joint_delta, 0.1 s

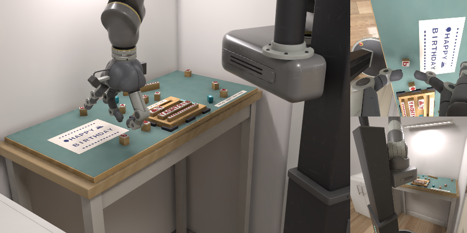R joints -60 37 -7 126 2 16 28, 325 346 932, 8 2 -100, 95 30 8, 25, tips 0 -26 158, 30 124 157, 0 23 161, -30 125 157. Torso joints 902. Base. Camera -675 661 1387, 84 -38 -39, -42 -91 -1

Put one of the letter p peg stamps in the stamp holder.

R483514498491508495516500t500499500i500500500m500500500r500500500 B500500500
